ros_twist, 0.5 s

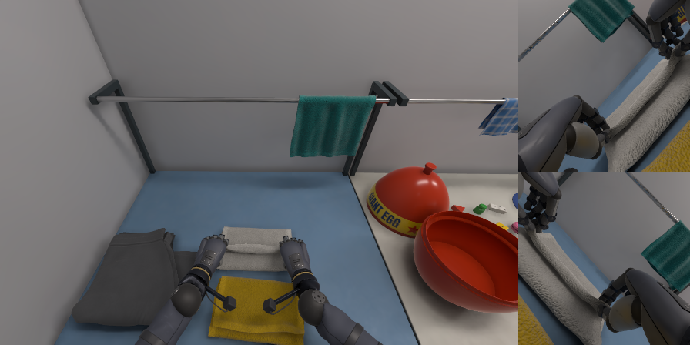R 501 -86 815, 58 0 -81, 78 25 57, 0, tips 14 45 121, 17 61 126, 4 60 126, -13 53 122, -28 54 109. L 510 117 814, 58 -5 -81, -76 31 -57, 0, tips 17 -47 120, 18 -60 126, 3 -55 124, -13 -51 121, -28 -54 110. Base. Head 0 42. Camera 134 0 1493, 74 0 -67, 0 -100 0

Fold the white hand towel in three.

right_twist: {linear: {x: -0.003, y: 0.008, z: 0.012}, angular: {x: 0.01, y: 0.12, z: 0.00}}
right_gripper: {position: 0.013}
right_thumb: {thumb_x: -0.006, thumb_y: -0.063, thumb_z: 0.025}
right_index: {index_x: 0.002, index_y: 0.039, index_z: 0.013}
right_middle: {middle_x: -0.001, middle_y: 0.024, middle_z: 0.007}
right_ring: {ring_x: 0.000, ring_y: 0.017, ring_z: 0.000}
right_little: {little_x: 0.000, little_y: 0.015, little_z: 0.000}
left_twist: {linear: {x: -0.005, y: -0.007, z: 0.014}, angular: {x: 0.00, y: 0.12, z: 0.00}}
left_gripper: {position: 0.013}
left_thumb: {thumb_x: -0.007, thumb_y: 0.066, thumb_z: 0.025}
left_index: {index_x: 0.004, index_y: -0.039, index_z: 0.013}
left_middle: {middle_x: -0.001, middle_y: -0.023, middle_z: 0.007}
left_ring: {ring_x: 0.000, ring_y: -0.019, ring_z: 0.000}
left_little: {little_x: 0.002, little_y: -0.015, little_z: 0.000}
cmd_vel: {linear: {x: 0.000, y: 0.000}, angular: {z: 0.000}}
head: {pan: 0.00, tilt: 0.00}
